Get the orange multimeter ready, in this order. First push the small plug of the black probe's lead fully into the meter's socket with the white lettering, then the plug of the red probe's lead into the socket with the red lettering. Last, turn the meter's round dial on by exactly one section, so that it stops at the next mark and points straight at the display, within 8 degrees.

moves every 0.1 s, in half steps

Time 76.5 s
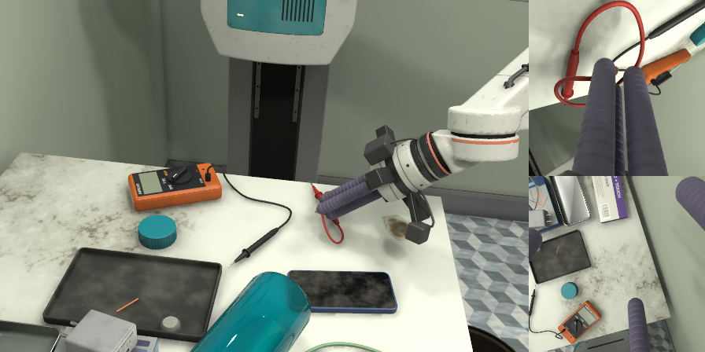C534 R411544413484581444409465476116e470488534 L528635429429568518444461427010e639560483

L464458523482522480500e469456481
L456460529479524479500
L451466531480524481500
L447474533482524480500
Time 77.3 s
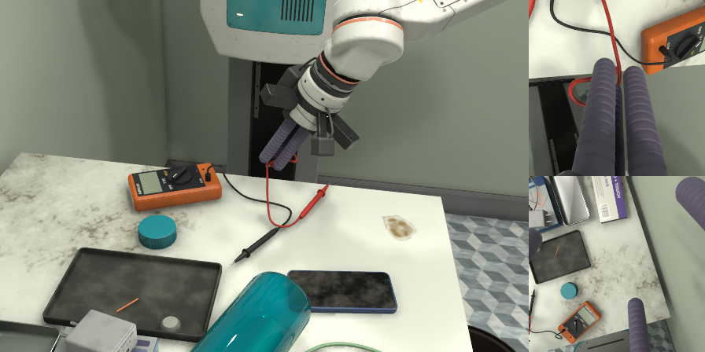C534 R411544413484581444409465476116e471488534 L507623442460590516412467465010e617537474

L444492532480524481500e415452482
L443494533480524481500e410454486
L443498533480524481500e407458490
L444504532482524480500e404464491
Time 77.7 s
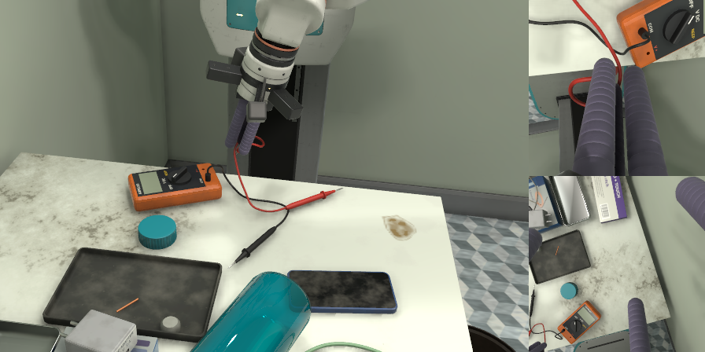C534 R411545413484581444409465476116e471488534 L494623449476597508403478486010e597526471

L445510530480524481500e401470495
L451518527481524482500
L460524523481524482500
L474526514480524481500
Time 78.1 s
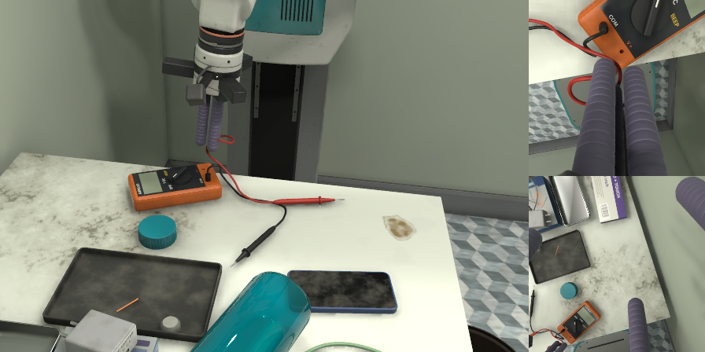C534 R411545413484581444409465476116e471488534 L484627454492600497401492507010e576520471

L486524508481522482500
L494514505489514490500
hold
hold
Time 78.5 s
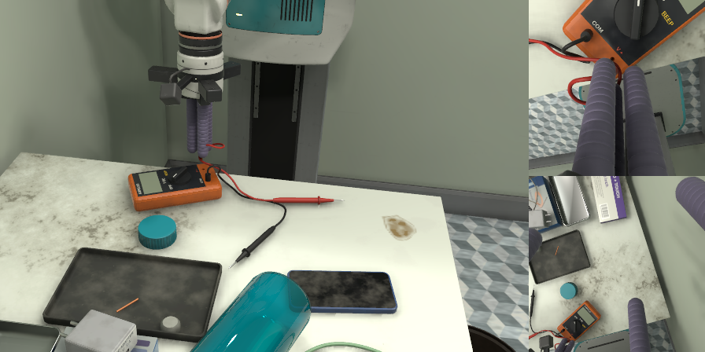C534 R410545413484581444409466476116e470488534 L481631455500599488402502518010e566518473

hold
hold
hold
L491496509
